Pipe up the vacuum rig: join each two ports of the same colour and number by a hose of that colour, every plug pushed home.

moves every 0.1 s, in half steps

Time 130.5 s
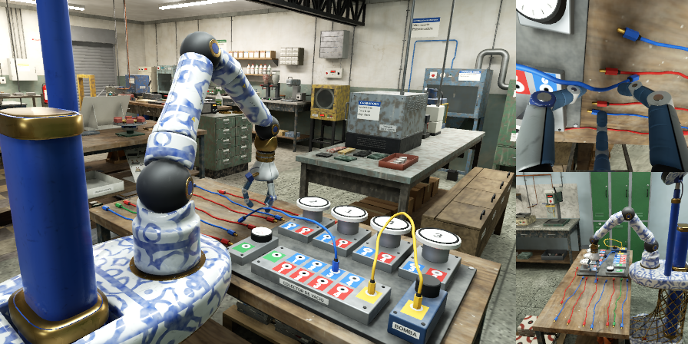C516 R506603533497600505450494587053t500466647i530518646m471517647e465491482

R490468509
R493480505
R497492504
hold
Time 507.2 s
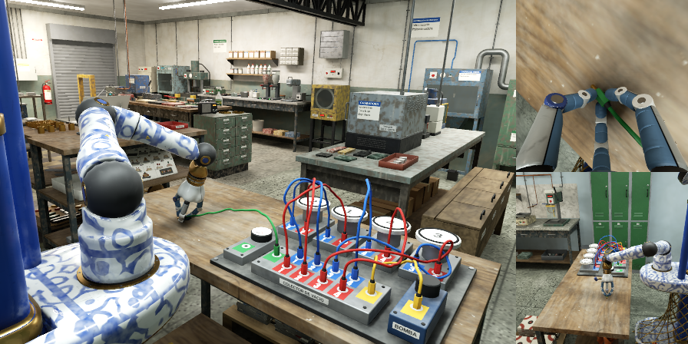C516 R440622545468592522576539448014t500483645i513506645m488505645e394532494

R500496500i483492490m517493490
R500490500t500511495
R500484500i482492489
R500478498t500509496m517494490
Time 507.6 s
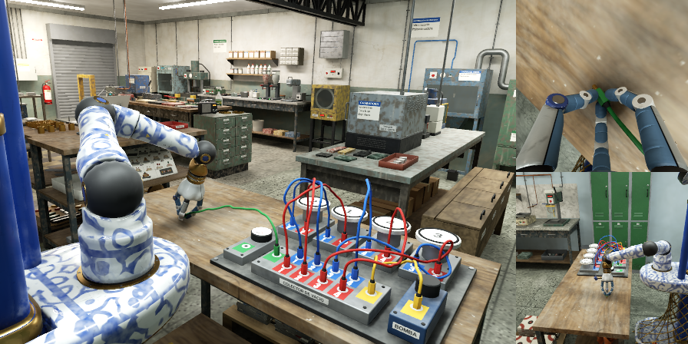C516 R440620545468592523576539448011t500485644i513507645m489505645e394531494

R500476498
R500480500m518494490
Ri482492489m518495490
hold
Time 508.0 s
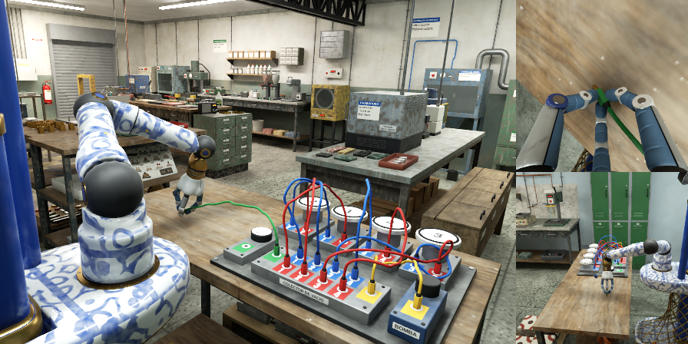C516 R440616545468592522576539448011t500485645i512507645m489505645e394528493

hold
R505494495t500511494i478490486m521493487
R510486489t500515492i473487481m526490482e500500500
R520476477498498498500t500516491i473487480m527490481
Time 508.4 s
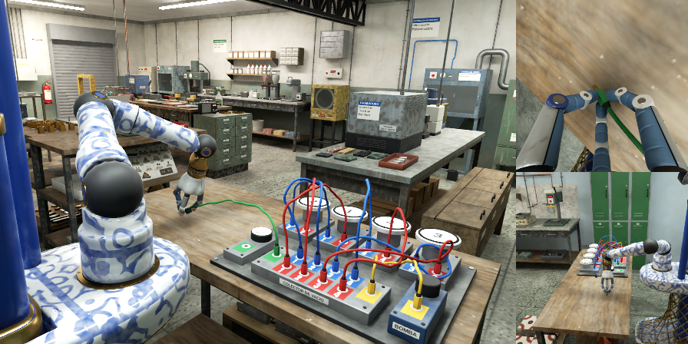C516 R441615544468592522576539448010t500486644i512507645m489505645e394528493

R530472462495496493500i473487480
R545468447492494487500
R555464436487492480500t500514492m527491481e493488491
R558464430484488473500e484498489
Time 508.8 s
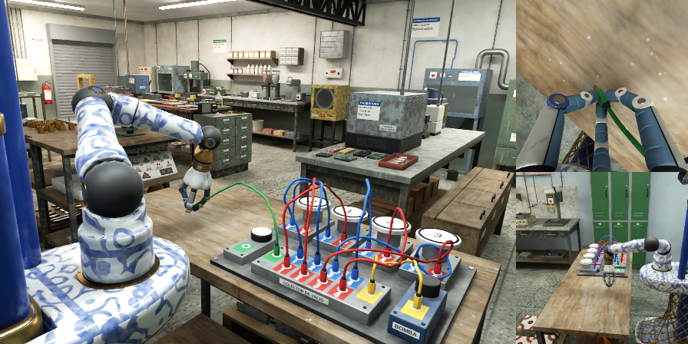C516 R450608533476596516581529449010t500487644i512507645m490505645e393525491

R560466429483486469500e476504488
R559470427481486465500e472508487
R558472428482486463500i472487479m527492481e466516486
R556476430482484461500e462524486
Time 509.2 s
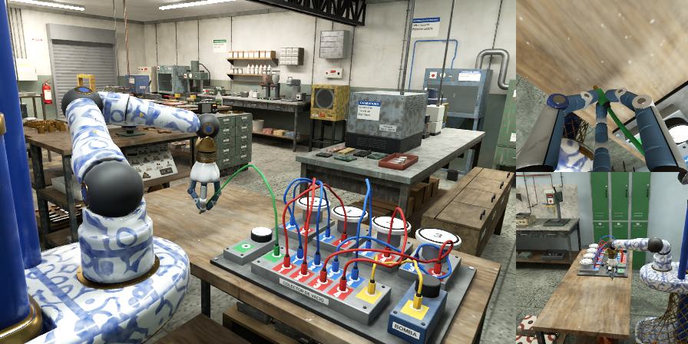C516 R462602518498600504590503456010t500487644i512507645m490505644e388526488

R556478432480484460500e460528485
R554480432480486458500i472486479e458536485
R554484432482486459500m528492482e456542485
R556490430484484459500t500513493e461548488
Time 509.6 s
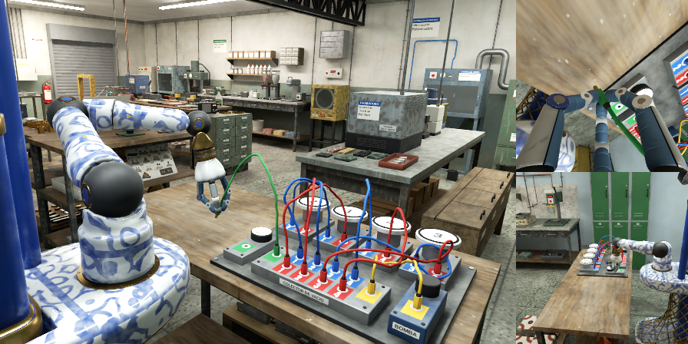C516 R475598503527596493590473467010t500487644i512507645m490505644e380532485

R558498428484484459500
R560510431486486461500
R557522434487488466500
R550530445490490474500e493542505
